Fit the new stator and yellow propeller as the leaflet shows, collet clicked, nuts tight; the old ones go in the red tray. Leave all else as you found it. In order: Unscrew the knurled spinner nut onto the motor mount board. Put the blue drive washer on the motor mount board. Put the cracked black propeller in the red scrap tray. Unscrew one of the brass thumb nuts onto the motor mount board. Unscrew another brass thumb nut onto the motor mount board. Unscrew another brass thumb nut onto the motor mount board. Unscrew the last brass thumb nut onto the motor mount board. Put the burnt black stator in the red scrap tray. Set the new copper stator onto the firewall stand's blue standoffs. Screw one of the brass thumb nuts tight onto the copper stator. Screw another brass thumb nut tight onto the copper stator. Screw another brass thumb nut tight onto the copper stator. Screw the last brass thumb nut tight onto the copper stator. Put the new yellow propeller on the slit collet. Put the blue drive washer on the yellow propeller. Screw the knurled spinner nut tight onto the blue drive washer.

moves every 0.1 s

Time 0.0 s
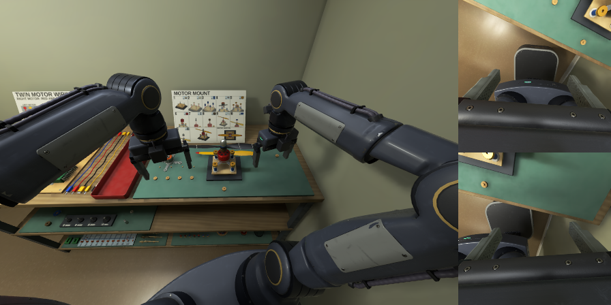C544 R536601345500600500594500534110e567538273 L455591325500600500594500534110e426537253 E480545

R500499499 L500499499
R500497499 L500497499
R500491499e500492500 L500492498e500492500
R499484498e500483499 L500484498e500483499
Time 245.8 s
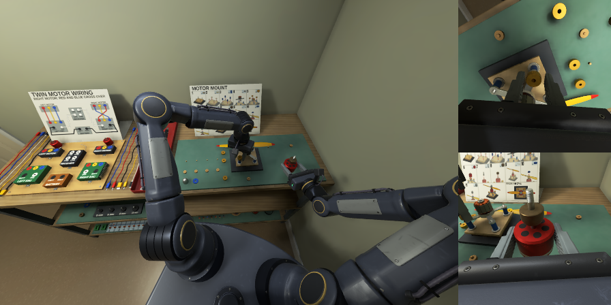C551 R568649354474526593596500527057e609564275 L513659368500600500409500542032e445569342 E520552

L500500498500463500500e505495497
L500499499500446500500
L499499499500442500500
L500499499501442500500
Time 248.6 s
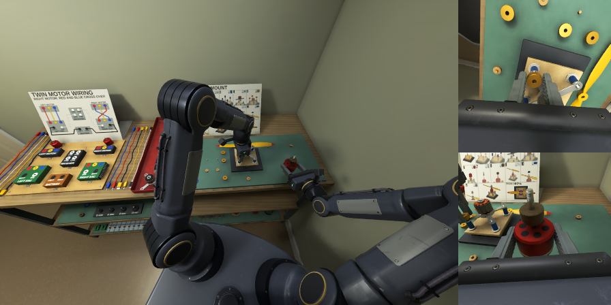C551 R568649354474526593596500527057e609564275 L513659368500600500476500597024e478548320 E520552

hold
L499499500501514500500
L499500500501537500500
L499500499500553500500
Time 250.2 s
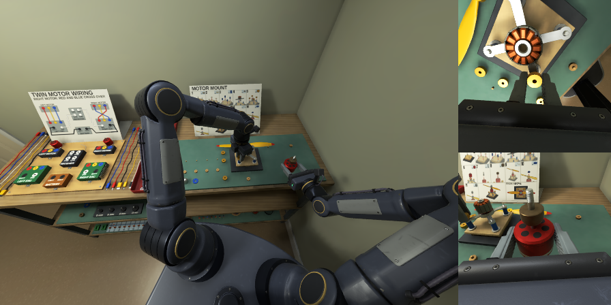C551 R568649354474526593596500527057e609564275 L513659368500600500542500409023e457556333 E520552

L498500499500559500500
L498500499500558500500
L498500499500559500500
L498500500501559500500
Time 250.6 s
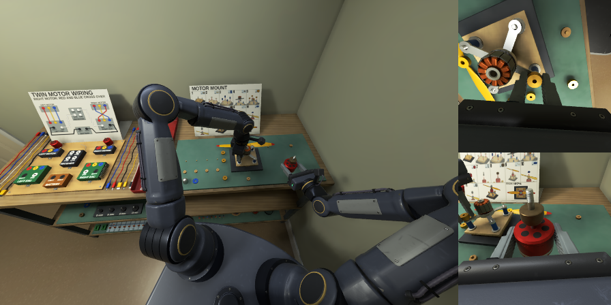C551 R568649354474526593596500527057e609564275 L513659368500600500454500411023e452561337 E520552

L498500500501558500500
L498500500501558500500e489514510
L498500500501559500500
L498500500500560500500
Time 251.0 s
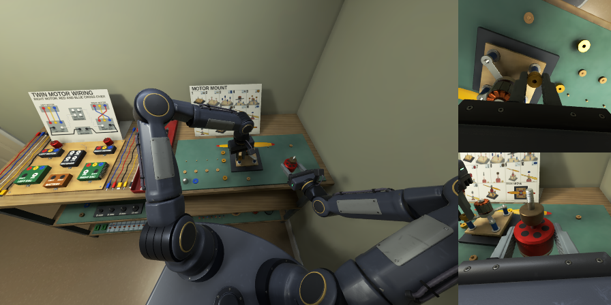C551 R568649354474526593596500527057e609564275 L513659368500600500405500468023e447566341 E520552

L499500500500559500500
L499500500500544500500
L499500500500521500500
L499500500501506500500
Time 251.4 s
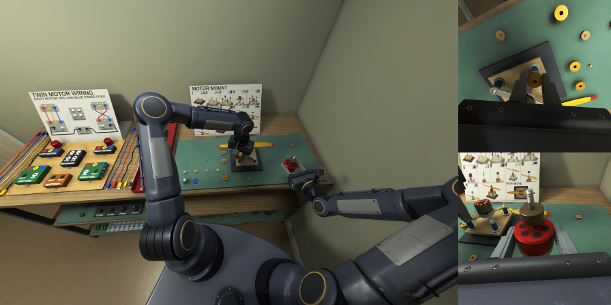C551 R568649354474526593596500527057e609564275 L513659368500600500409500541023e445570343 E520552

hold
hold
L499500500500499500510
L499500500500499500509
hold
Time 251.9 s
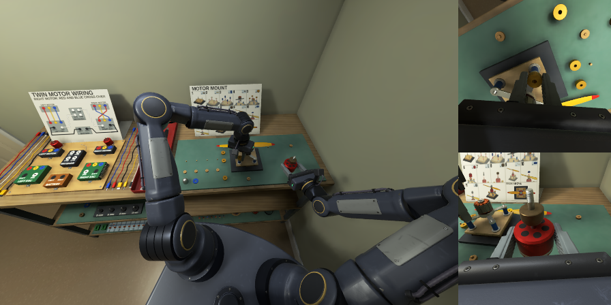C551 R568649354474526593596500527057e609564275 L513659368500600500410500543023e445570343 E520552

hold
hold
hold
L500499499500486500500
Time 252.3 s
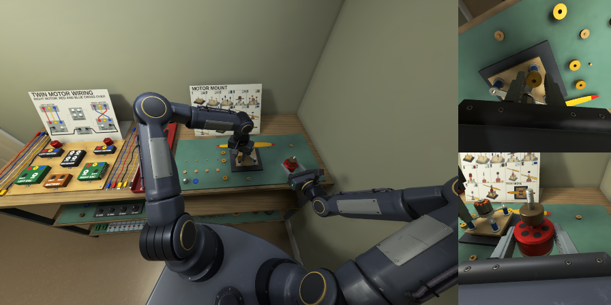C551 R568649354474526593596500527057e609564275 L513659368500600500409500542032e445570343 E520552

L500499499500463500500e505495497
L499499499500447500500
L499499499500443500500
L500499499500441500500
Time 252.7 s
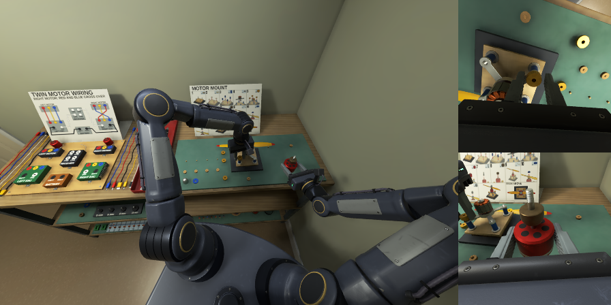C551 R568649354474526593596500527057e609564275 L513659368500600500407500462032e448566340 E520552

L500499499500440500500
L500499499500443500500e509491494
L500499499500441500500
L499499499500440500500
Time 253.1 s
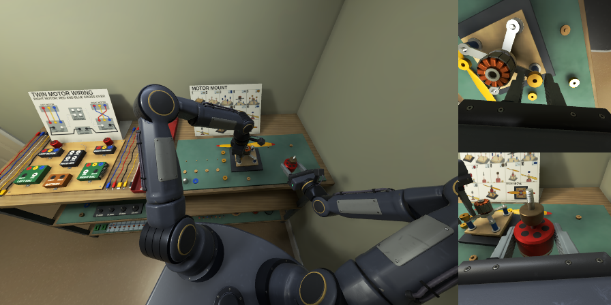C551 R568649354474526593596500527057e609564275 L513659368500600500472500404032e453561337 E520552

L499499499500441500500
L499499498500442500500
L500499499500442500500
L500499499500442500500e511494494
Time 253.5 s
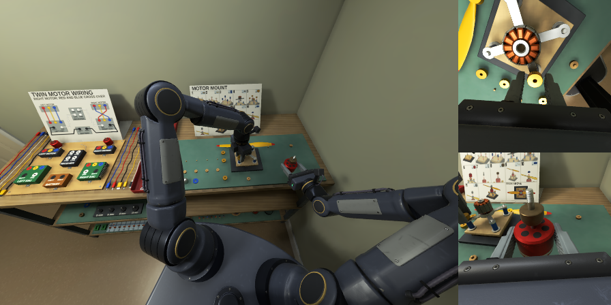C551 R568649354474526593596500527057e609564275 L513659368500600500547500412032e458556333 E520552

L499499499500441500500
L499500499500441500500
L500500499500441500500
L500499499500442500500
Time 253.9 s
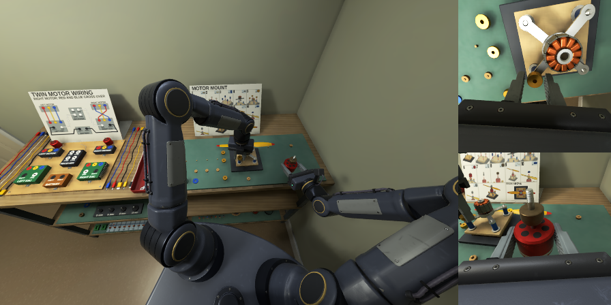C551 R568648354474526593596500527057e609563275 L513659368500600500600500493032e464553329 E520552

L499499499500442500500
L499499499500441500500
L499499499500441500500e513495493
L499499500500441500500
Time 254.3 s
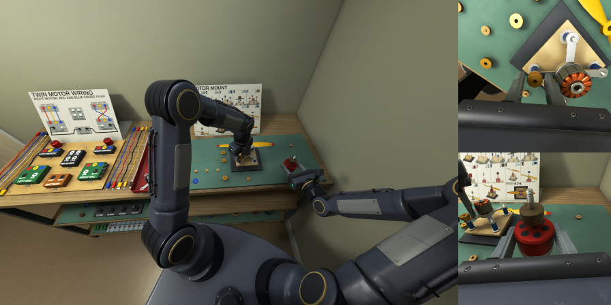C551 R568649354474526593596500527057e609564275 L513659368500600500567500574032e470550325 E520552

L499500500500441500500
L500500499501441500500
L500499499501441500500
L499499499500456500469
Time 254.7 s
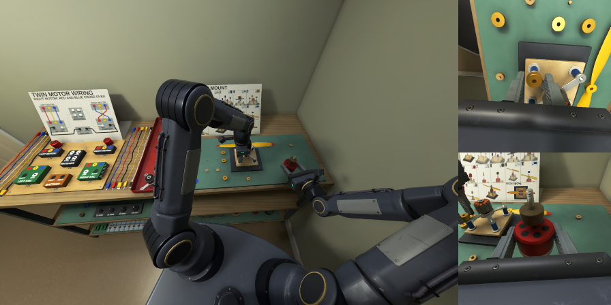C551 R568649354474526593596500527057e609564275 L513659368500600500495500600032e477548321 E520552

L499499499500479500500
hold
hold
hold
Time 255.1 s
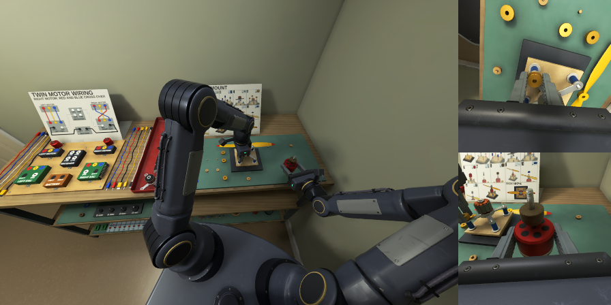C551 R568649354474526593596500527057e609564275 L513659368500600500477500597023e479548320 E520552

hold
L499499499500513500500
L499499499500537500500
L499499499500553500500e481504512
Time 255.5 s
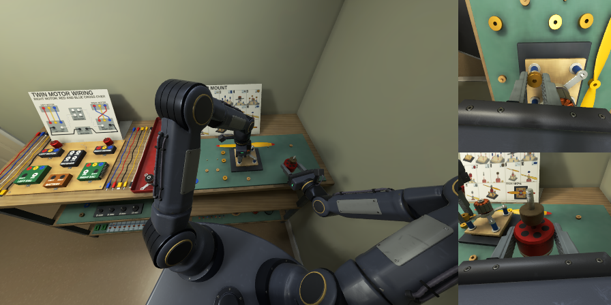C551 R568649354474526593596500527057e609564275 L513659368500600500513500599023e477548321 E520552

L499499499500557500500
L499499499500560500500
L499499499500559500500
L499499499500558500500
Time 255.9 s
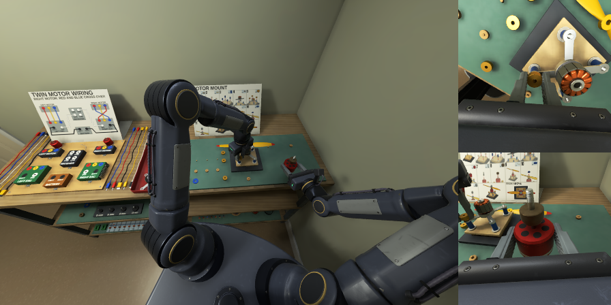C551 R568649354474526593596500527057e609564275 L513659368500600500580500560023e469550326 E520552

L499500499500558500500
L499500499500557500500
L499500499500558500500
L499500499500559500500
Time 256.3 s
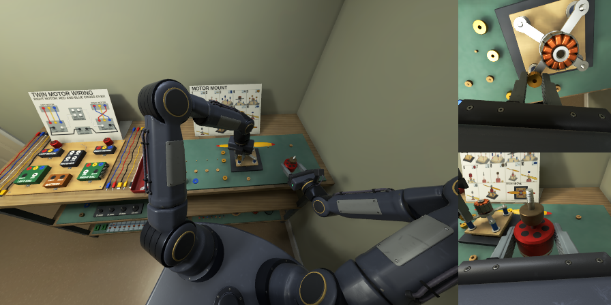C551 R568649354474526593596500527057e609564275 L513659368500600500594500465023e463553330 E520552

L499499499500558500500
L499499499500558500500e486511511
L499500499500557501500
L499500499500559501500
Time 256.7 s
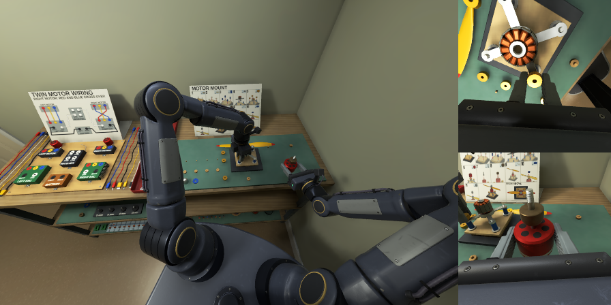C551 R568649354474526593596500527057e609564275 L513659368500600500531500405023e457557333 E520552

L499500499500560500500
L499500499500559500500
L499500499500559500500
L499500499500559500500e488513510
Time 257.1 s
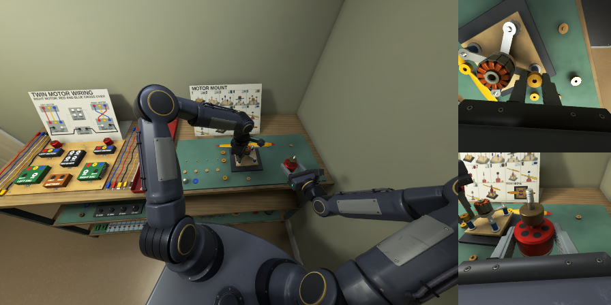C551 R568649354474526593596500527057e609564275 L513659368500600500445500417023e452561337 E520552

L499500499500559500500
L499500499500558500500
L499500499500559500500
L499500500500558500500
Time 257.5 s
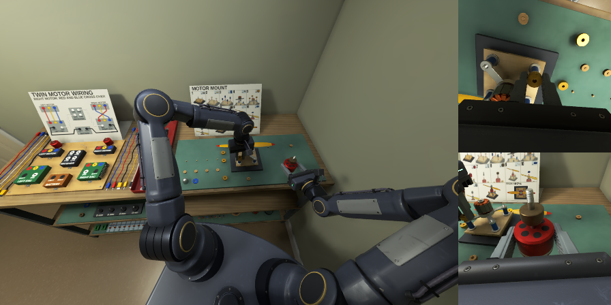C551 R568649354474526593596500527057e609564275 L513659368500600500400500491023e448566341 E520552

L499500500500559500500e490515508
L499500500500545500500
L499500500500522500500
hold
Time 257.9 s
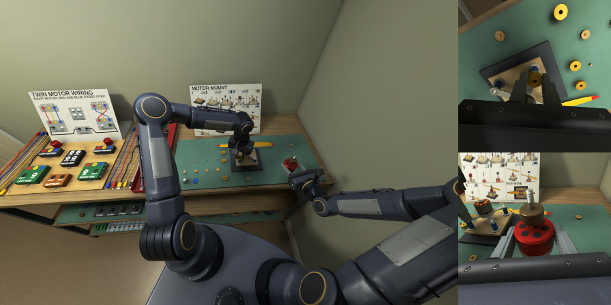C551 R568648354474526593596500527057e609563275 L513659368500600500409500542023e445570343 E520552

hold
L499500500501500500510
L499500500501500500509
hold
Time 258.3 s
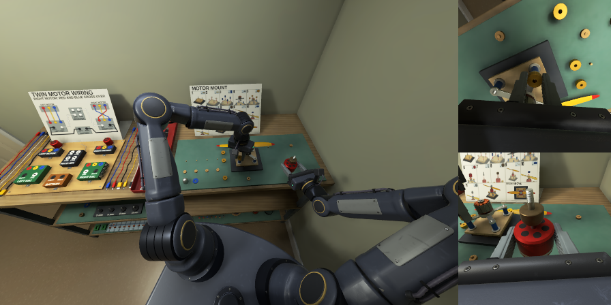C551 R568648354474526593596500527057e609563275 L513659368500600500410500543023e445570343 E520552

L499500499500499500500
hold
L500499499
L500498499500496500500
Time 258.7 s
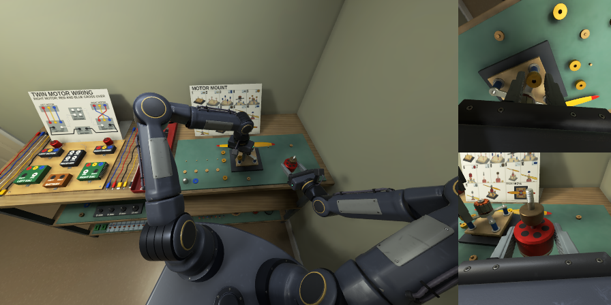C551 R568648354474526593596500527057e609563275 L513659368500600500409500541032e445570343 E520552

L500499499500475500500
L500499499500453500500
L499499499500444500500e508490495
L499499499500441500500
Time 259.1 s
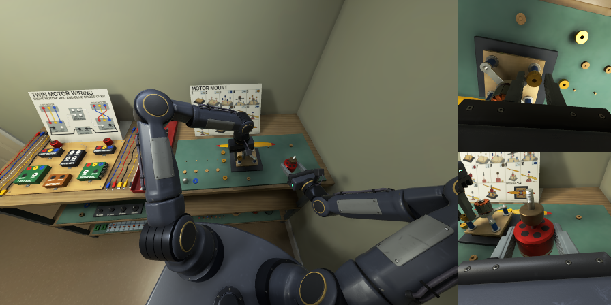C551 R568649354474526593596500527057e609564275 L513659368500600500404500473032e447567341 E520552

L499500499500442500500
L500499499500441500500
L500499499500440500500
L500499499500442500500e510492494
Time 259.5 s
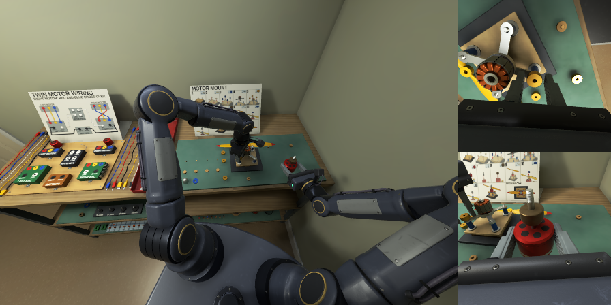C551 R568649354474526593596500527057e609564275 L513659368500600500461500408032e452561337 E520552

L499499499500442500500
L499499499500441500500
L500499499500440500500
L500499499500442500500
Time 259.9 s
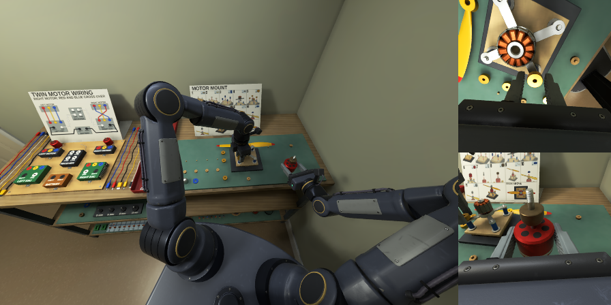C551 R568648354474526593596500527057e609564275 L513659368500600500538500407032e457557334 E520552

L499499499500441500500
L499499499500442500500e511494494
L500499499500442500500
L499500499500442500500
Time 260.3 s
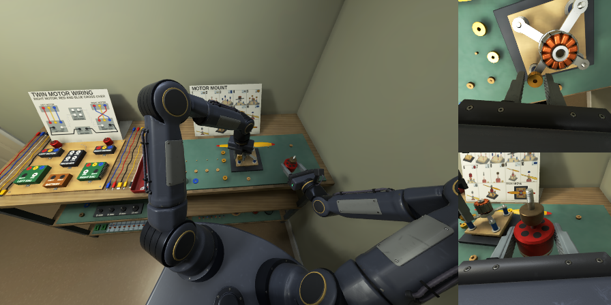C551 R568649354474526593596500527057e609564275 L513659368500600500599500483032e462554330 E520552

L500499499500441500500
L500499499500442500500
L499499499500442500500
L499500499500441500500
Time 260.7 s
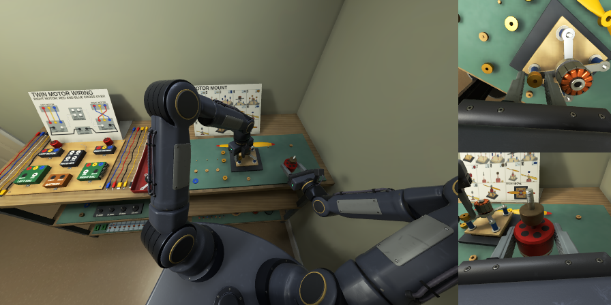C551 R568649354474526593596500527057e609564275 L513659368500600500575500566032e469551326 E520552

L499500499500441500500
L499499499501442500500e514497493
L499499499501441500500
L499499499500447500469
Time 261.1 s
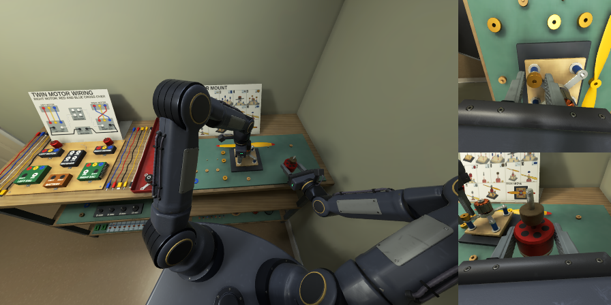C551 R568649354474526593596500527057e609564275 L513659368500600500506500600032e476549322 E520552

L500499499500467500500
hold
hold
L499500499500500500500
hold
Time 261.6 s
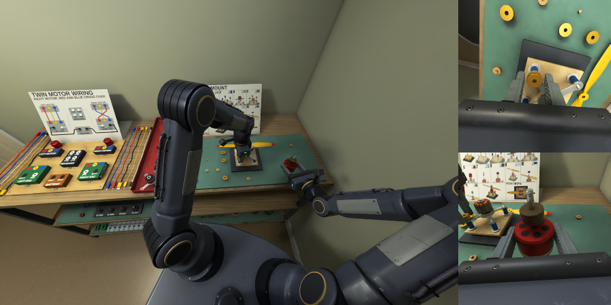C551 R568649354474526593596500527057e609564275 L513659368500600500477500597032e478548320 E520552

hold
hold
L499499500500504500500
L499499499500525500500
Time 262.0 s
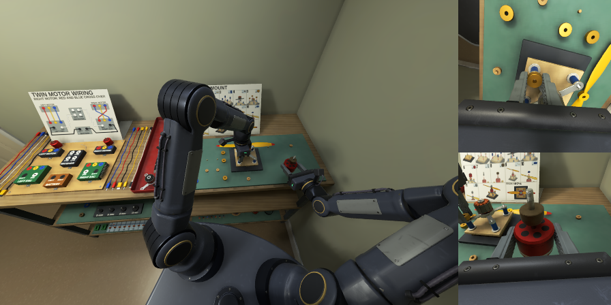C551 R568649354474526593596500527057e609564275 L513659368500600500479500598023e478548321 E520552

L499499499500547500500
L499499499500556500500
L499499499500559500500
L499499499500559500500
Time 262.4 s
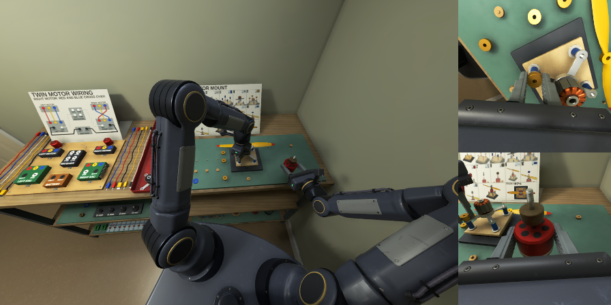C551 R568649354474526593596500527057e609564275 L513659368500600500555500583023e472550324 E520552

L499499499500558500500
L499499499500558500500e482508512
L499499499500560500500
L499499499499558500500
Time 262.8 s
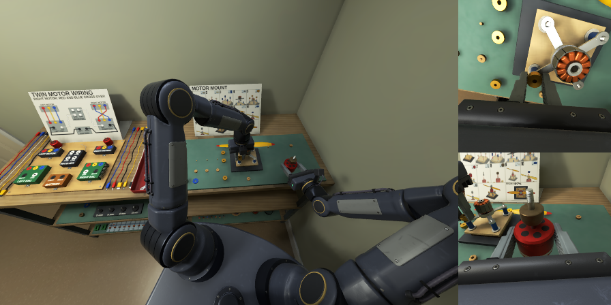C551 R568649354474526593596500527057e609564275 L513659368500600501598500520023e464552328 E520552

L499499499500559500500
L499499499500558500500
L499499499500558500500
L499499499500559500500
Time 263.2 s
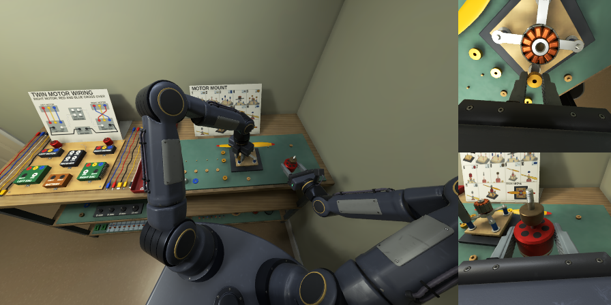C551 R568649354474526593596500527057e609564275 L513659368500600500569500428023e459555332 E520552

L499499499500558501500
L499499499500559501500
L499499499500559500500e487512510
L499499499500559500500
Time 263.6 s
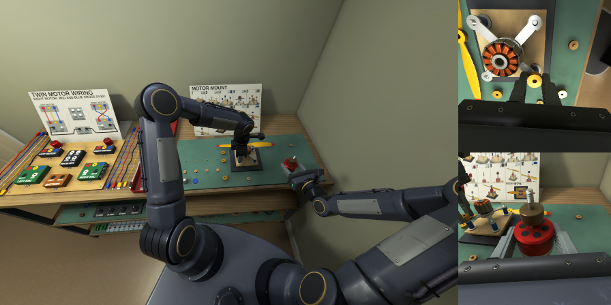C551 R568649354474526593596500527057e609564275 L513659368500600500487500401023e454560336 E520552

L498499499500559500500
L499499499500560500500
L499499500500559500500
L499499499500560500500
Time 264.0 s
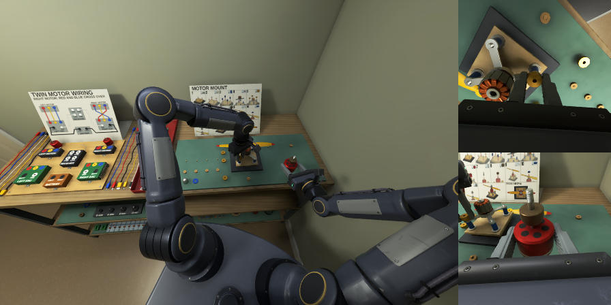C551 R568649354474526593596500527057e609564275 L513659368500600500415500448024e449564339 E520552

L499499499500559500500e489515509
L499500498500559500500
L499500498500556500500
L499500499500534500500
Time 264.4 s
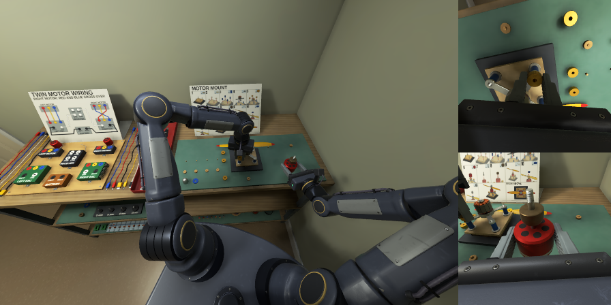C551 R568649354474526593596500527057e609563275 L513659368500600500403500523024e445570342 E520552

L499500499500512500500
hold
hold
L499500499500501500512
hold
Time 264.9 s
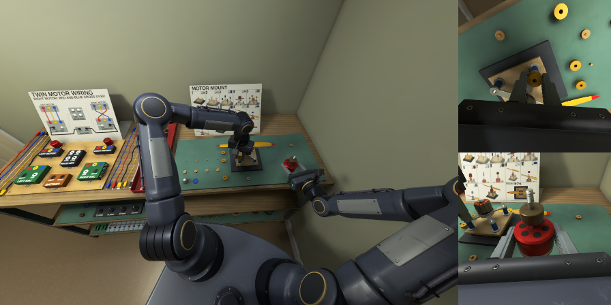C551 R568649354474526593596500527057e609564275 L513659368500600500409500542023e445570343 E520552

hold
L499500499
L499498499
L500491499500499500500
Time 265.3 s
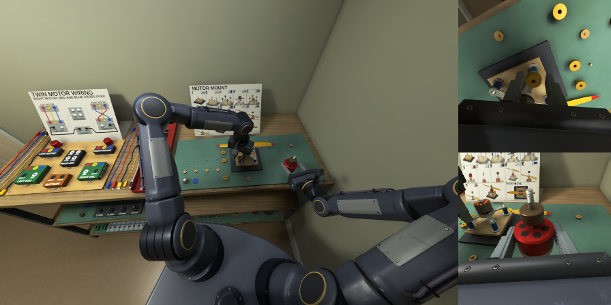C551 R568649354474526593596500527057e609564275 L513659368500600500409500542035e445570343 E520552

L500483499500496500500
L498479500500486500500
L495480501500476500500
L491483503500471500500
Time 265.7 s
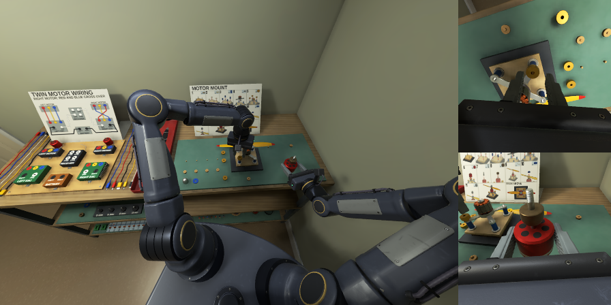C551 R568648354474526593596500527057e609563275 L512652368500600500404500528035e444565339 E520552

L486487504500469500500
L479493507500464500500e491492491
L474500509500459500500
L473508510500456500500
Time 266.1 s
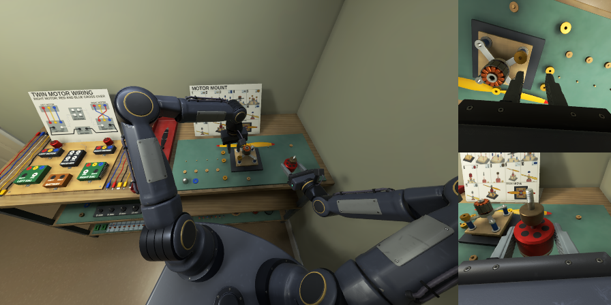C551 R568648354474526593596500527057e609564275 L505648371500600500403500476035e440561335 E520552

L475513509500454500500
L479520507500453500500
L483526506500451500500
L489530504500451500500
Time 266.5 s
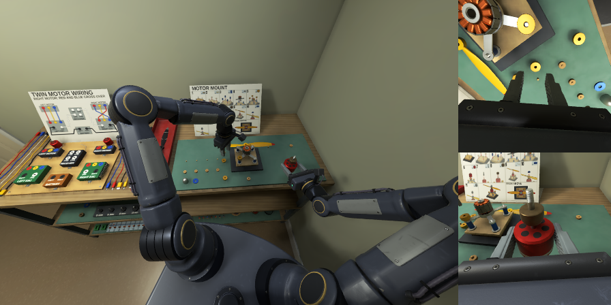C551 R568649354474526593596500527057e609564275 L494657376500600500450500413035e440560334 E520552

L493530501500454500500e509507509
L497524500501463500500e508507508
L498515499501475500500
L499507499500487500500
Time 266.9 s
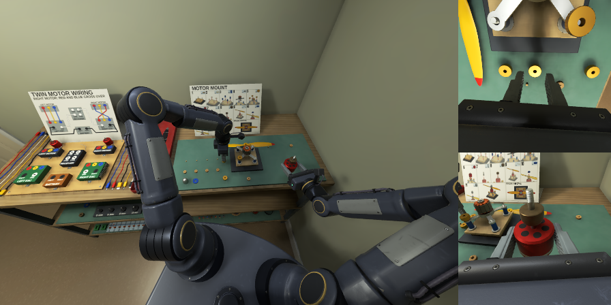C551 R568648354474526593596500527057e609563275 L492668376500600500500500400035e443562336 E520552

hold
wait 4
L500499499
hold
hold
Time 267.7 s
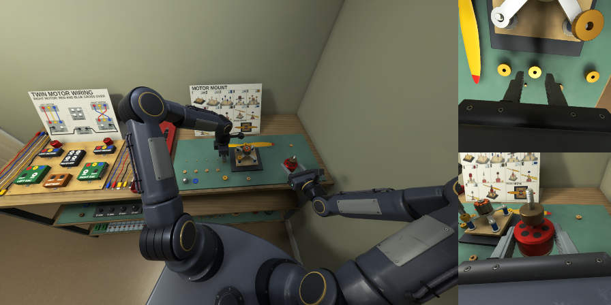C551 R568648354474526593596500527057e609563275 L492669376500600500507500400035e444562337 E520552

L500507499
L500516498
L500518498
L500515499
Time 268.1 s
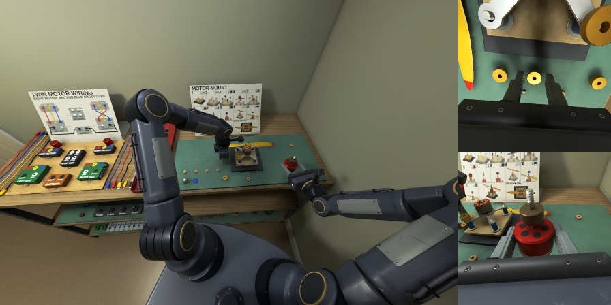C551 R568648354474526593596500527057e609563275 L493675376500600500507500400035e445565339 E520552

L500509499
hold
hold
L499499499500500500466
hold
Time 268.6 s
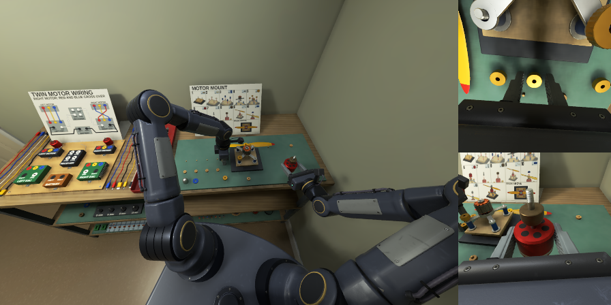C551 R568648354474526593596500527057e609563275 L493677376500600500507500400035e446566340 E520552

hold
hold
hold
hold
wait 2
